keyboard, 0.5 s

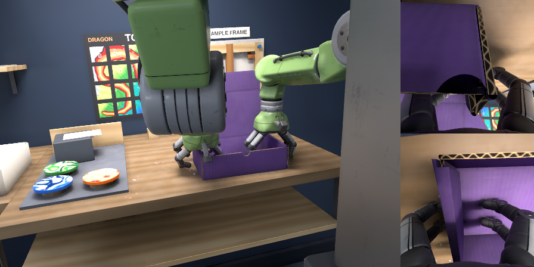R 183 320 834, -3 100 0, -98 -3 -19, 46, tips 18 -30 130, 18 31 130, -18 31 131, -18 -30 131. L -26 298 817, -12 79 60, -98 0 -19, 29, tips 19 29 134, 18 -15 128, -18 -15 128, -18 27 135. Base. Camera 320, -2 26 97, 100 6 0

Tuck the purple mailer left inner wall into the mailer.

R> a1 r8 w4 j1 z11 index 0 -1 0 middle 0 1 -1 L> w1 x29 thumb 0 -13 -6 index 0 14 -4 middle 0 14 -3 ring 0 -13 -7
